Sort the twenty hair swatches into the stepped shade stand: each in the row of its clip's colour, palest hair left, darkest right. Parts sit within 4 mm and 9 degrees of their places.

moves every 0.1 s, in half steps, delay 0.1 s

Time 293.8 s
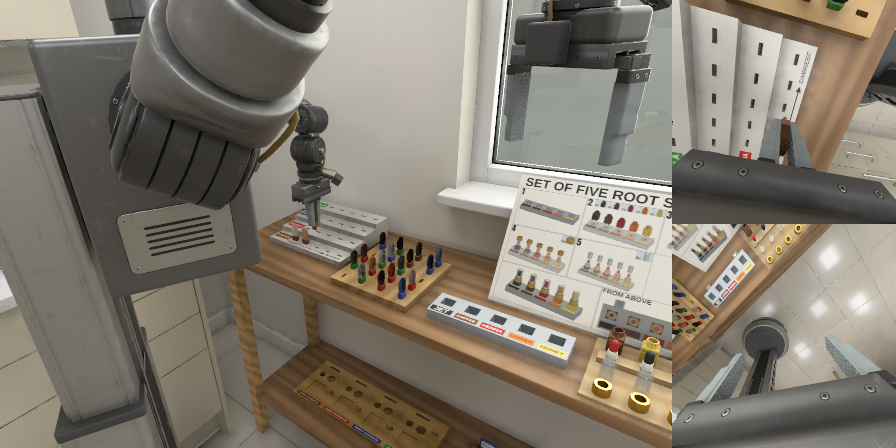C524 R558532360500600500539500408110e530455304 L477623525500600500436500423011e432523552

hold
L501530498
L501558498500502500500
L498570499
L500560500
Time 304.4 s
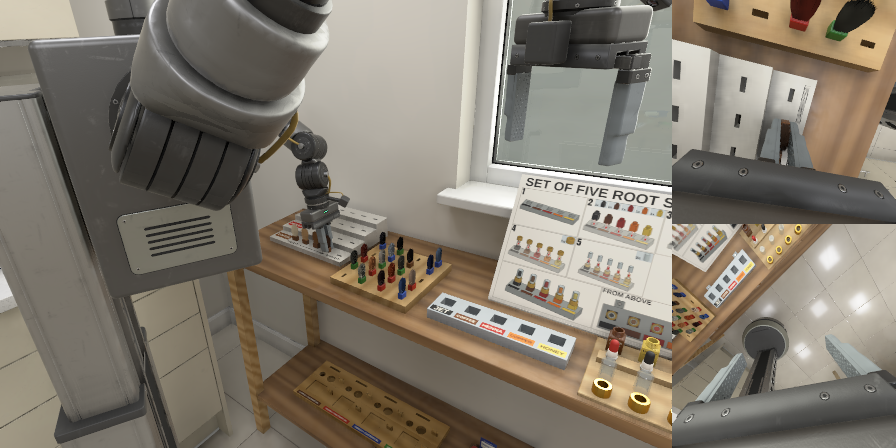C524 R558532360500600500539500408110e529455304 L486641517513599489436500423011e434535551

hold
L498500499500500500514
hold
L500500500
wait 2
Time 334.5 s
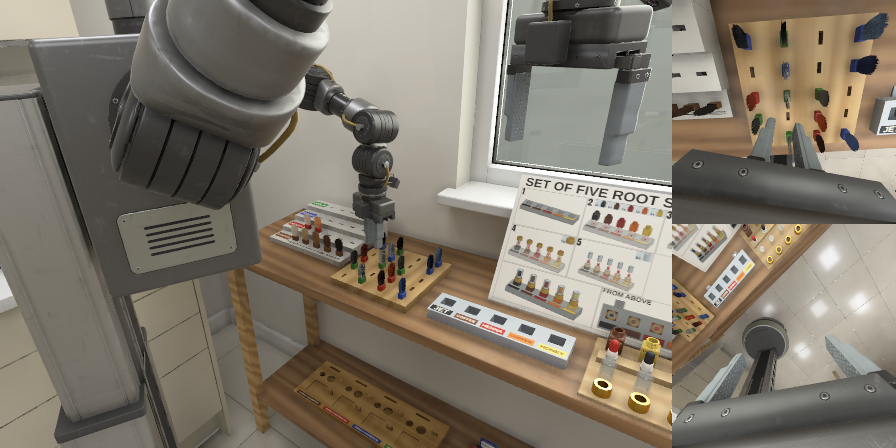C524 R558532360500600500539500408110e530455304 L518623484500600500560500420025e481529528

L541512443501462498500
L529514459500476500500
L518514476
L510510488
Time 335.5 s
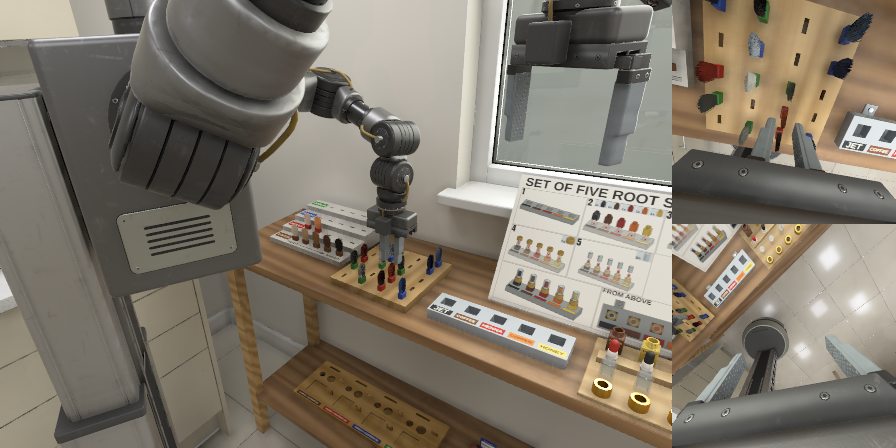C524 R558532360500600500539500408110e530455304 L526627473500600500577501436025e492532515

L500558500
L497568501
L499550502499500497500
L499532502
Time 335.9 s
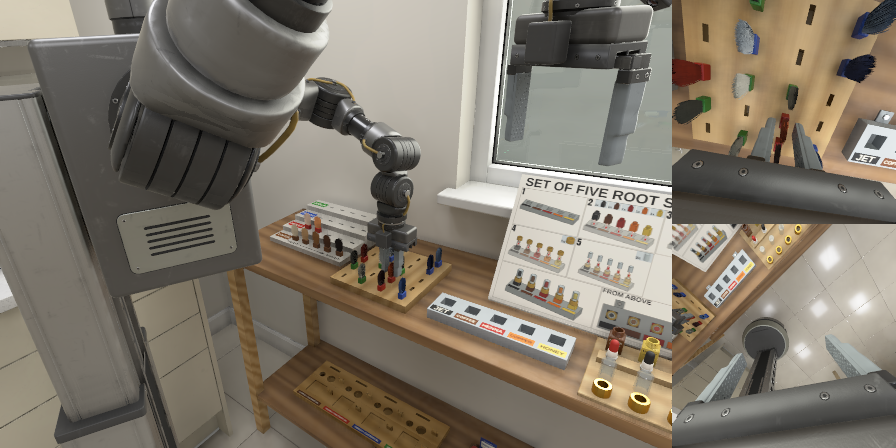C524 R558532360500600500539500408110e530455304 L526637473499600500577501436025e492538513

L500520500
L500508500500500500500
hold
hold
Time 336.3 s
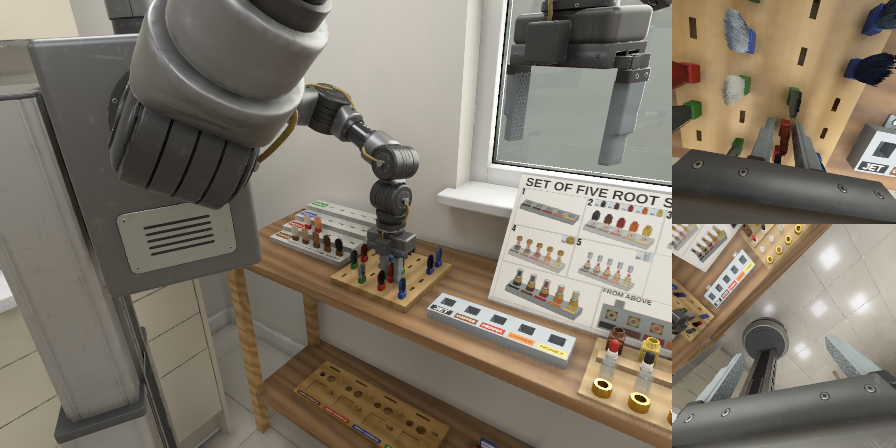C524 R558532360500600500539500408110e530455304 L526640473500600500577500436025e492541513

L500500500500500500475
hold
L500500500
hold
hold
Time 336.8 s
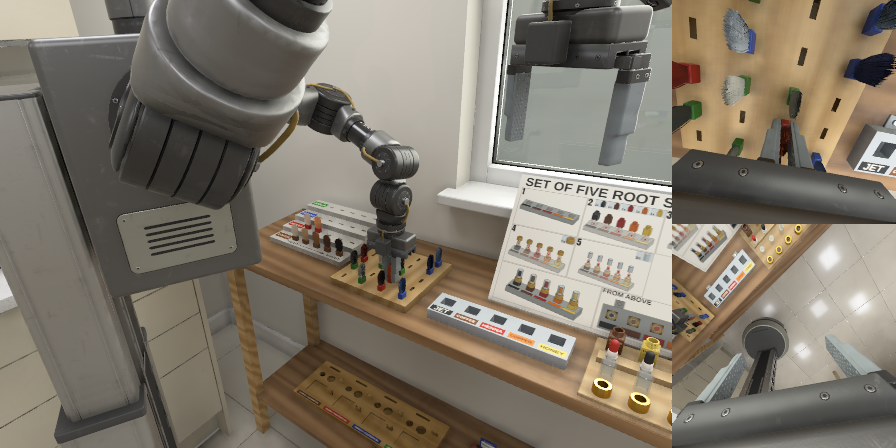C524 R558532360500600500539500408110e530455304 L526640473500600500577500436011e492541513

hold
L500476500
L499452502500502500500
L497424505500512500500
L489414514500524500500e497430524
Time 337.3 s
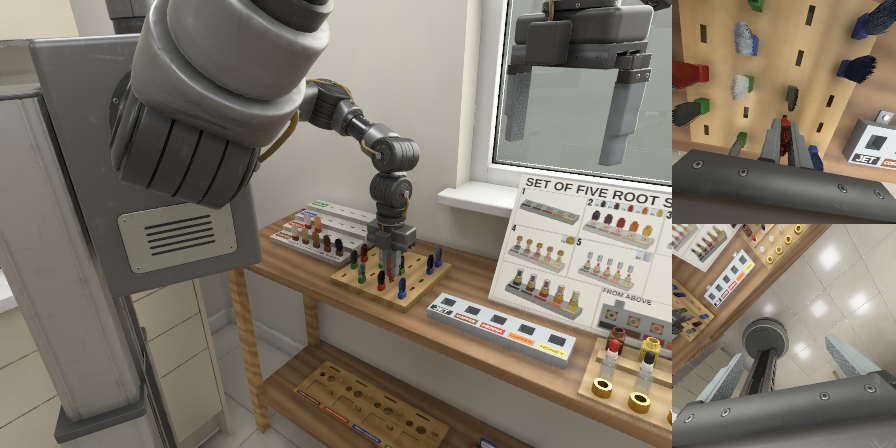C524 R558532360500600500539500408110e530455304 L526635473500600500576500435011e492539514

L475418539500540500500e476428544
L456438569499552502500
L441464588499556502500
L436482597500558500500
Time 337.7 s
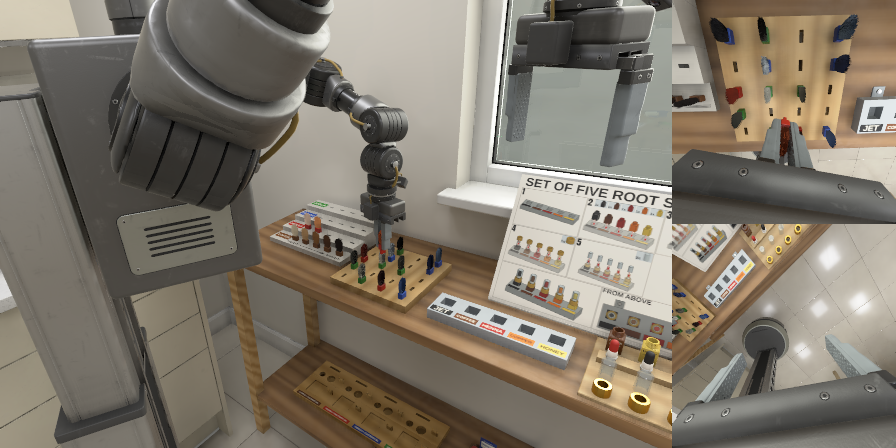C524 R558532360500600500539500408110e530455304 L520620482500600500555500416011e487526522

L435492598500558500500
L435494601502558501500
L438492598502558501500e411476557
L437494595500558500500e410476552
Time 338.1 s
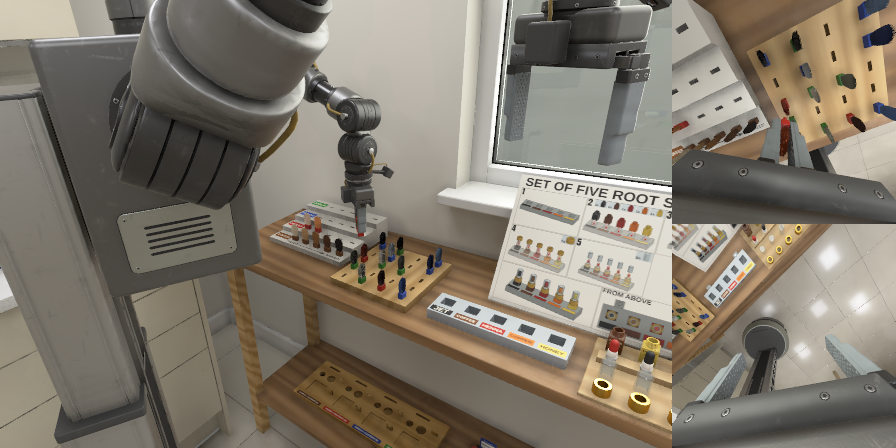C524 R558532360500600500539500408110e530455304 L508618502501600500519500402011e470522537

L435494598500558500500
L436496597500556500500
L441498593502558501500
L447502583502558501500
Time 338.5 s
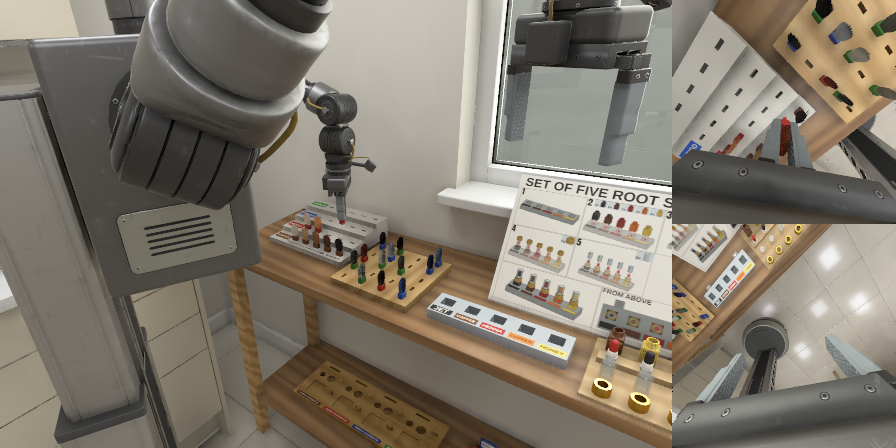C524 R558532360500600500539500408110e530455304 L495617521501600500479500402011e452518547

L457504567502558501500
L467506552500556500500
L476510534500544500500
L486510522500530500500
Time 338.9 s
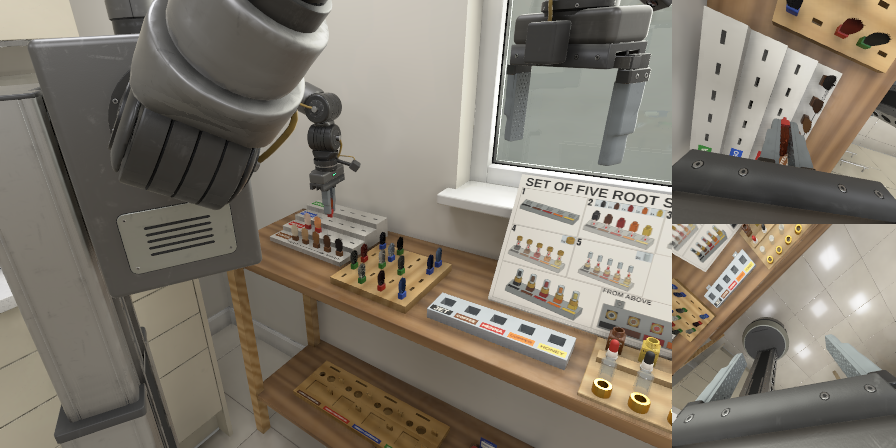C524 R558532360500600500539500408110e530455304 L487618534500600500444500417011e439517551

L494506510500516500500
L499504502
hold
hold
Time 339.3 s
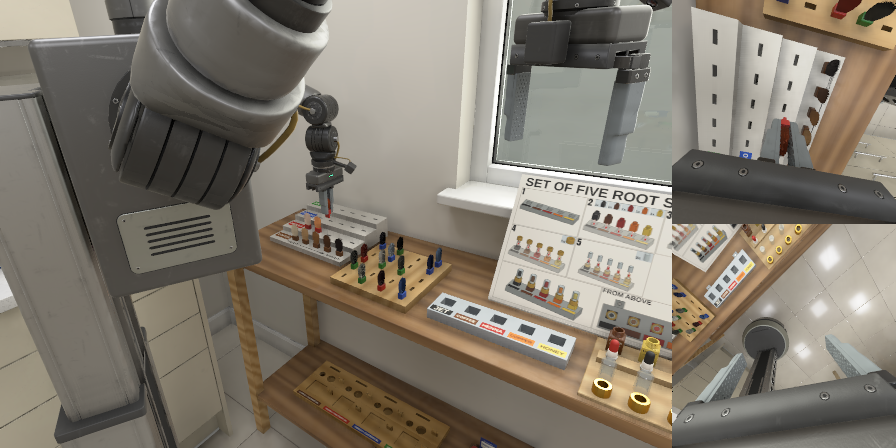C524 R558532360500600500539500408110e530455304 L486620536500600500436500423011e437518551

hold
hold
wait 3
L500528500
L500558500
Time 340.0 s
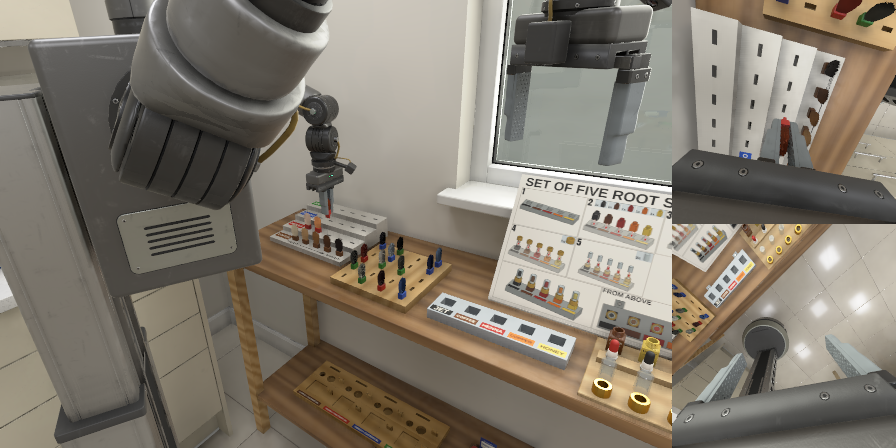C524 R558532360500600500539500408110e530455304 L486620536500600500436500423011e437518551

L500572500
L502560501
L500544500
L498532499e504524498
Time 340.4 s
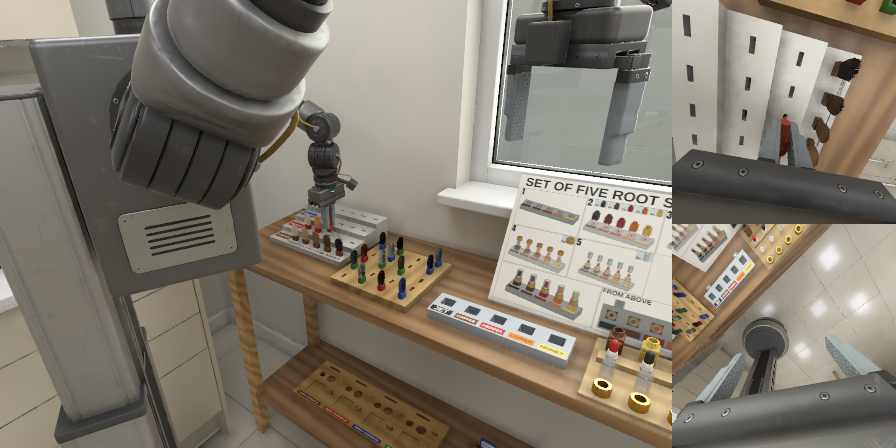C524 R558532360500600500539500408110e530455304 L487632536500600500436500423011e440524550

L498522499e501518498
L500518500e501514498
Le501510498
L500504500
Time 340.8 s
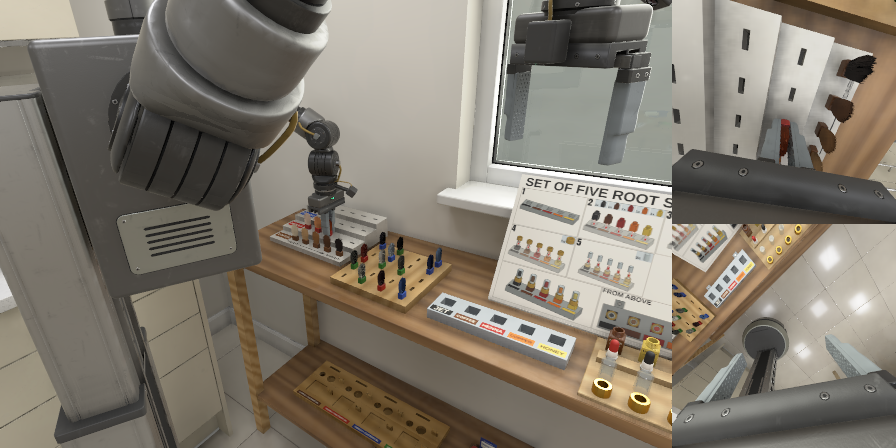C524 R558531360500600500539500408110e529455304 L486637536500600500436500423011e441528550

hold
hold
L500500500500502500514
hold
hold
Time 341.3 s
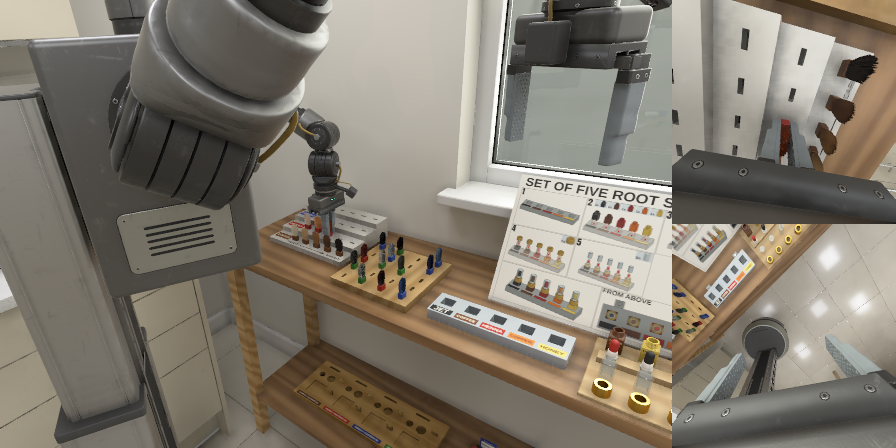C524 R558532360500600500539500408110e530455304 L486637536500600500436500423011e440529550

hold
hold
hold
L500488500
L500466500
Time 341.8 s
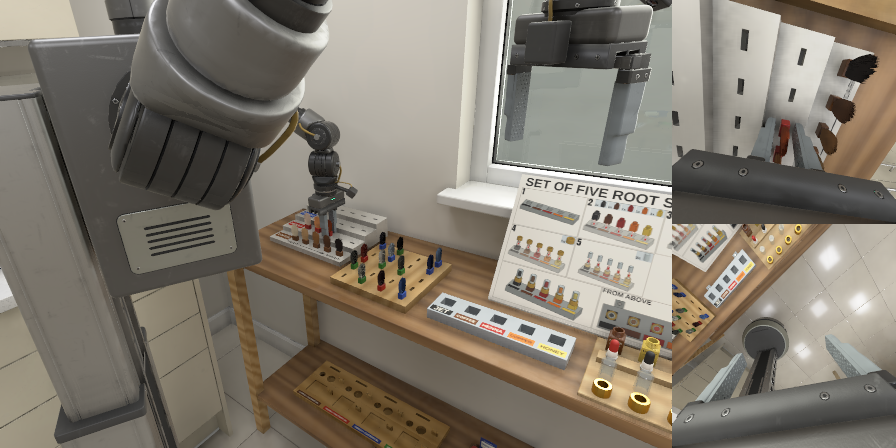C524 R558532360500600500539500408110e530455304 L486637536500600500435500424025e441529550

L501444498500492500500
L502432494500480500500
L510436485500466500500
L517452473499454502500
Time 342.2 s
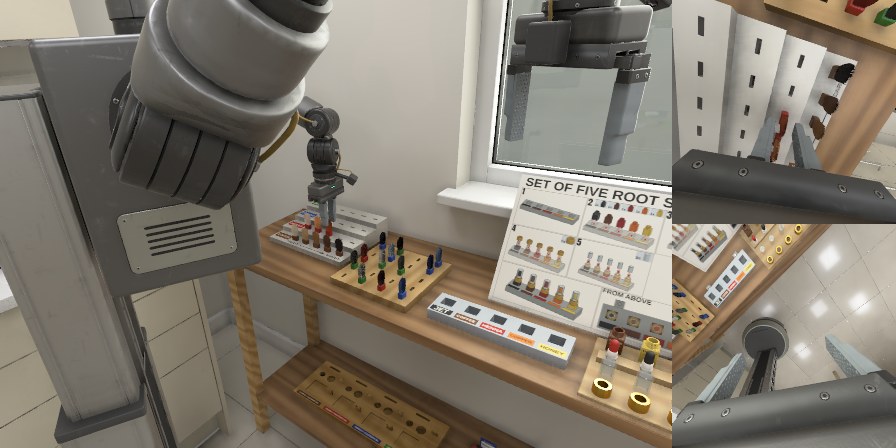C524 R558532360500600500539500408110e530455304 L487626535501600500442501418025e438524551

L526470462499446502500
L530484457501442503500e545494489
L533494455502442501500e549498486
L532500454500444500500
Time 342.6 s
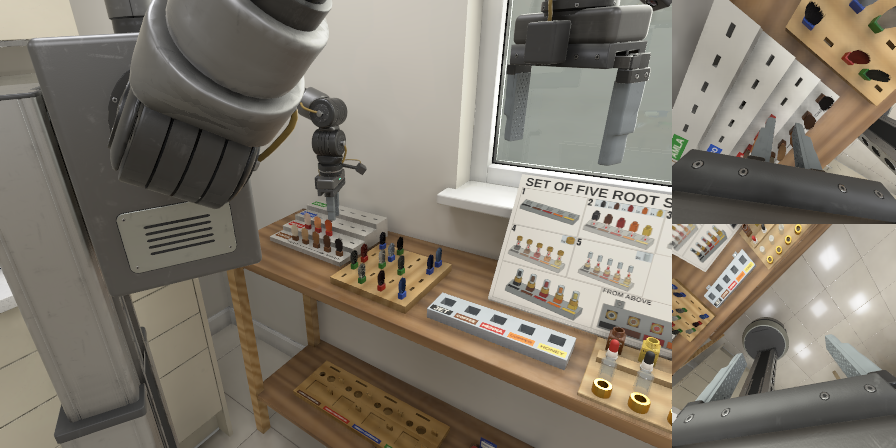C524 R558532360500600500539500408110e530455304 L492620528500600500475500403025e442522550

L532504454500442500500
L532506454500442500500
L532506454500442500500
L532506454500442500500
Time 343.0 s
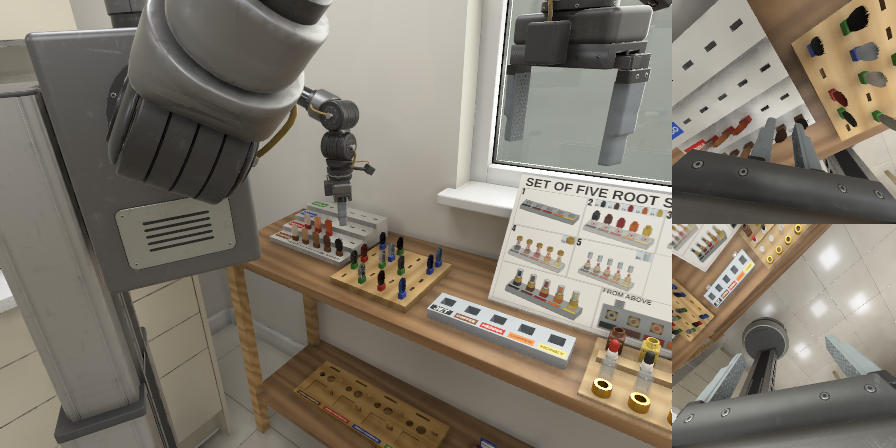C524 R558532360500600500539500408110e530454304 L498621519500600500514500401025e451523547

L532506454500442500500
L532506454501442498500e545512479
L532508454500442500500e546510477
L531510456500442500500
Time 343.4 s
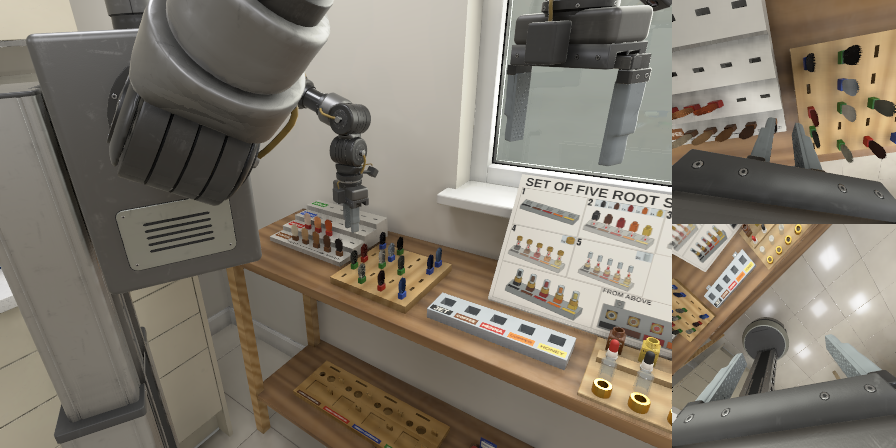C524 R558532360500600500539500408110e530454304 L504623509500600500552500414025e460526543

L529512459500450500500
L524516466500462500500
L520516472500476500500
L514512483
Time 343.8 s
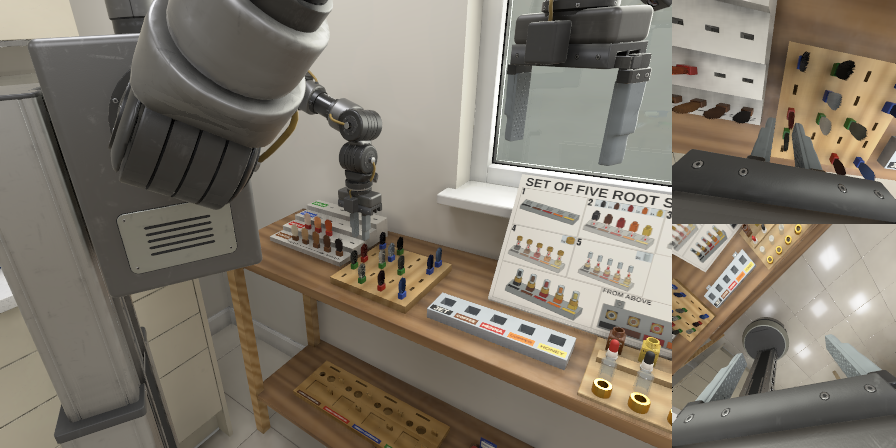C524 R558532360500600500539500408110e530455304 L510625502499600500575501434025e468530538

L508508488
L502506497
hold
hold
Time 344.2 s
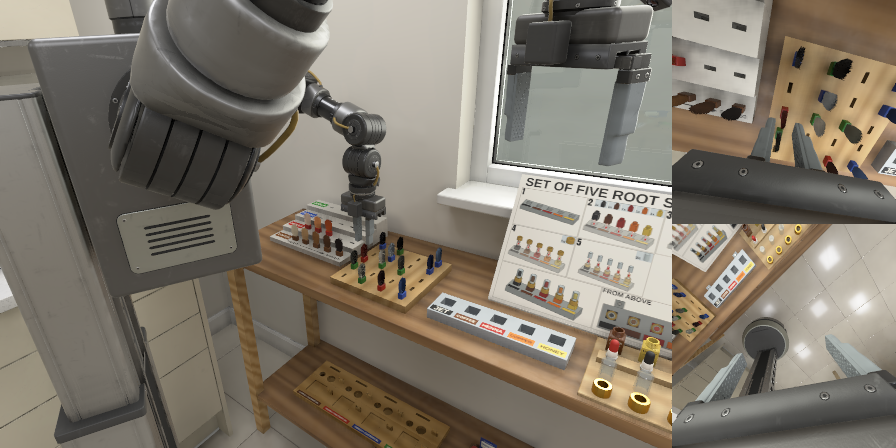C524 R558532360500600500539500408110e530455304 L511627500499600500577501436025e471531536

hold
hold
L499530497
L499558497
L498566499500500500500
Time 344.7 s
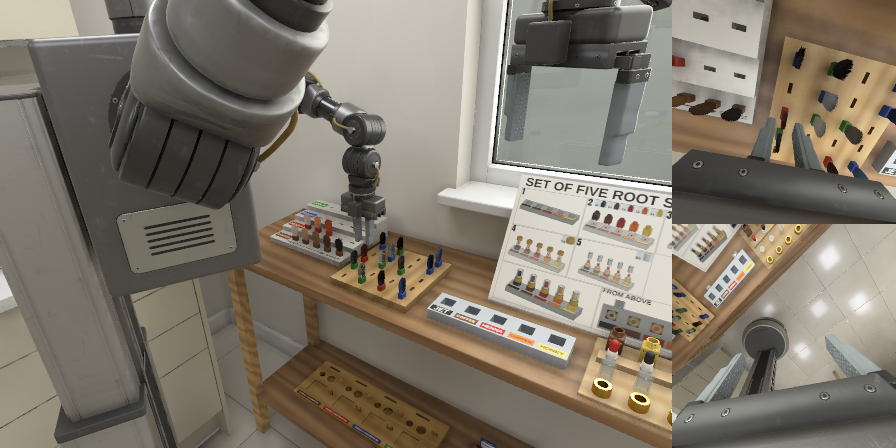C524 R558532360500600500539500408110e530455304 L511628500500600500577500436025e471532536

L501550503
L499532502
L498518499
hold
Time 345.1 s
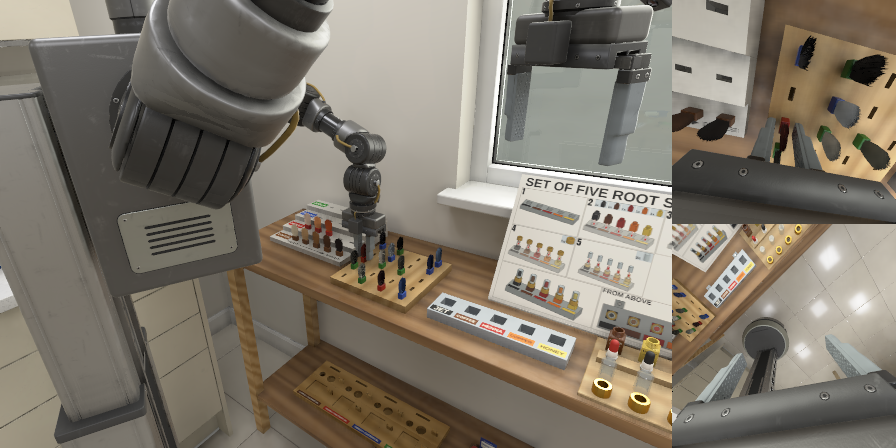C524 R558532360500600500539500408110e530455304 L511639500499600500577500436025e471540534

L501502498
hold
L500500500500500500475
L500500500
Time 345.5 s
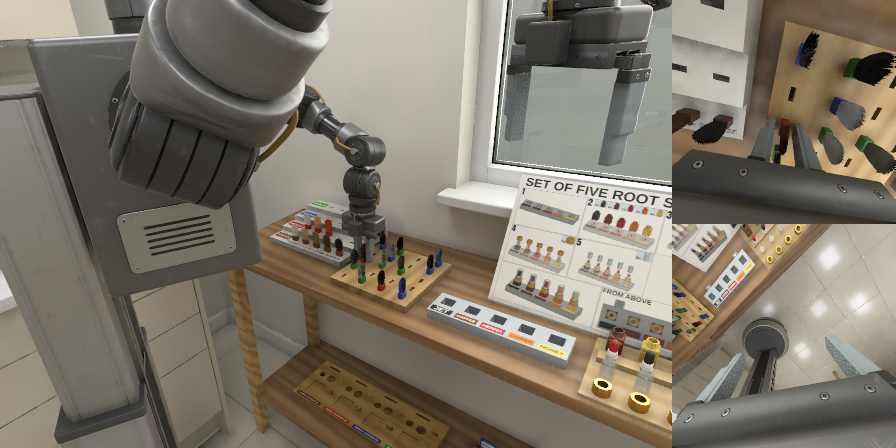C524 R558532360500600500539500408110e530455304 L511640500500600500577500436025e471540534

hold
hold
L500500500
hold
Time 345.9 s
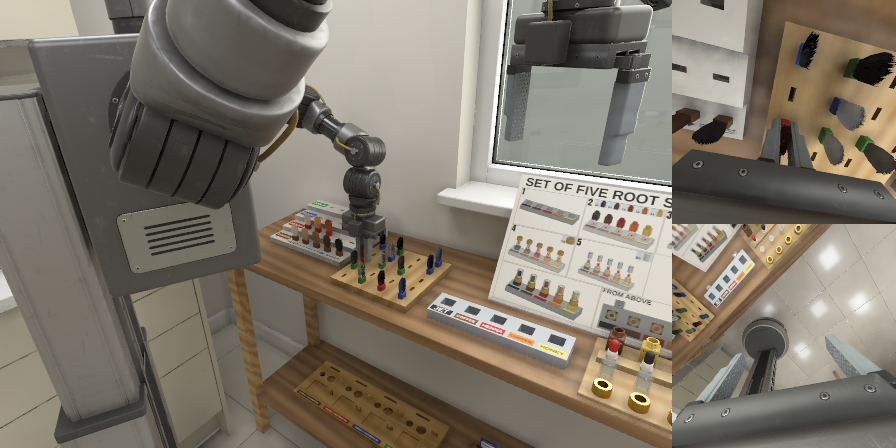C524 R558532360500600500539500408110e530455304 L511640500500600500577500436011e471540534

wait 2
L500478500
L499454502500502500500
L499434502500512500500e495450516
L496434502500526500500e496448514
L494438510500540500500
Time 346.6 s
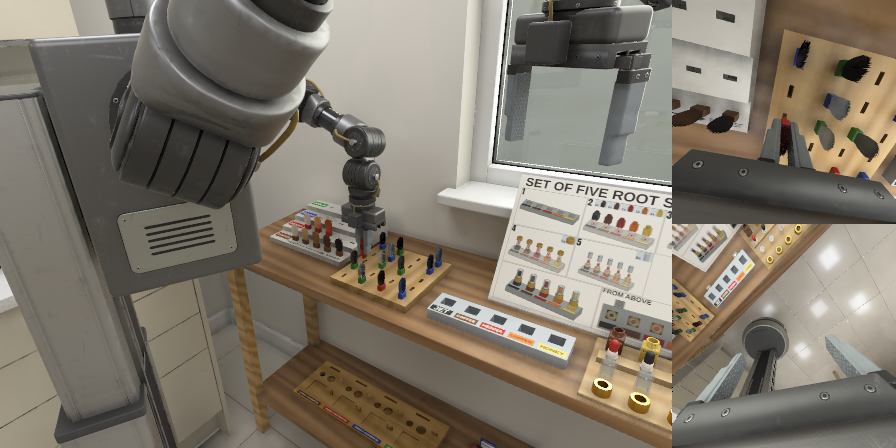C524 R558532360500600500539500408110e530455304 L511633500500600500575500434011e471535535

L491448518500550500500
L484460528499556502500
L479468536499558502500
L476476542500558500500
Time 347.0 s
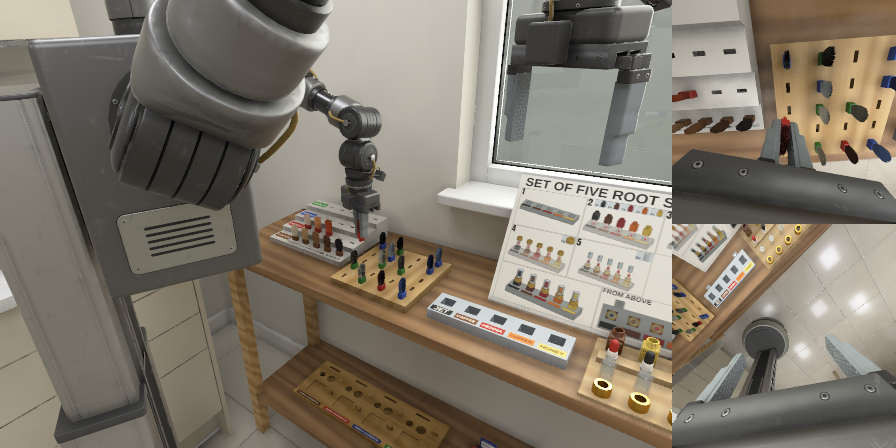C524 R558532360500600500539500408110e530455304 L509622503500600500551500414011e468527539

L472482544500558500500
L472488544500556500500
L473490547500556500500
L474494548502558501500e463480517
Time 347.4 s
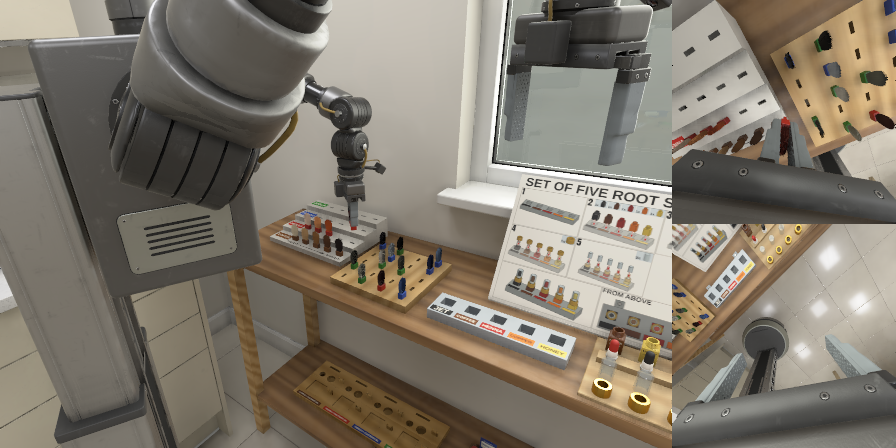C524 R558532360500600500539500408110e530455304 L503618513500600500509500400011e458522544

L474496548502558501500
L474498545500558500500
L475500543500556500500
L477504540500558500500
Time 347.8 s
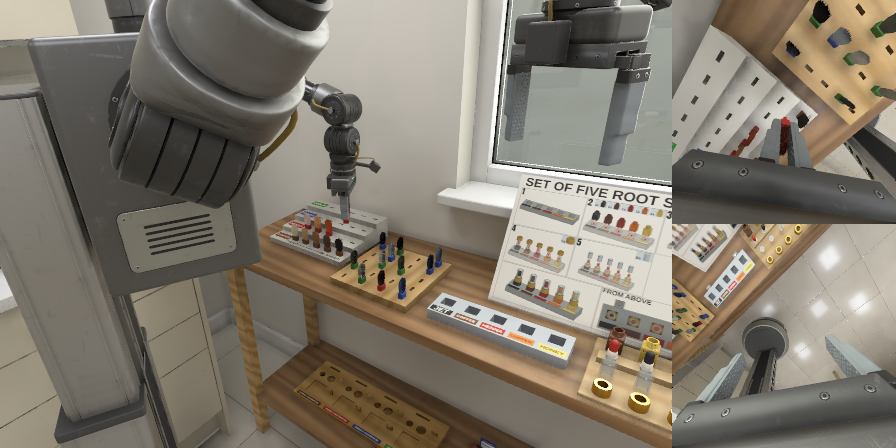C524 R558532360500600500539500408110e530455304 L499617521500600500474500403011e452520547

L481508533500556500500
L485508524500544500500
L490506515500530500500
L496504507500516500500
